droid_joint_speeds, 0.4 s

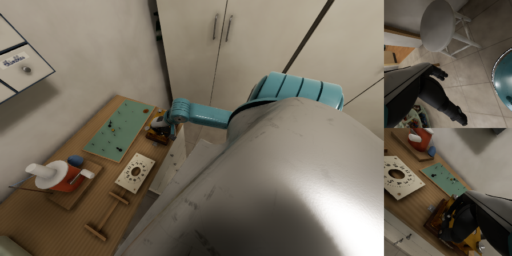R joints 0 37 -14 127 23 -71 20, 401 -247 829, -1 0 -100, 97 22 -1, 10, tips 17 29 107, 18 64 108, 6 43 74. L joints -17 37 -34 102 7 -83 80, 103 306 611, -63 -10 -77, -52 -69 51, 96, tips 15 12 123, 21 -106 124, 4 -106 125. Torso joints 319. Base. Camera 104 -59 1362, 31 -46 -83, -83 -56 0

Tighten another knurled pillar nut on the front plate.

[0.00, -0.03, 0.00, 0.01, -0.05, -0.03, 0.04, 0.91, 0.001, 0.001, -0.003, 0.003, -0.012, -0.005, 0.000, 0.000, 0.000, 0.00, 0.00, 0.00, 0.00, 0.00, 0.00, 0.00, 0.00, 0.000, 0.000, 0.000, 0.000, 0.000, 0.000, 0.000, 0.000, 0.000, 0.000, 0.000, 0.000, 0.000]
